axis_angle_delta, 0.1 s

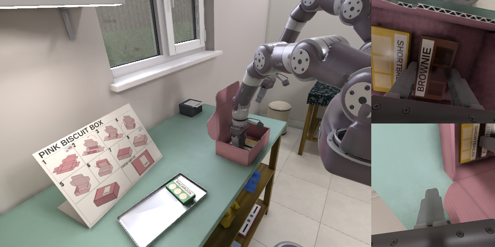R 471 -331 180, 25 20 -95, 1 98 21, 0. L 459 -92 29, -1 1 -100, 1 100 1, 56. Base. Camera 115 655 600, 59 -66 -47, -77 -63 -8

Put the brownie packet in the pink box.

right position: 0.0 0.0 0.0; rotation: 0.33 0.94 0.11 0.1; gripper: 0.2
left position: 0.0 0.0 -0.3; rotation: -0.44 -0.90 0.00 0.4; gripper: 7.1
base: 0.0 0.0 0.0
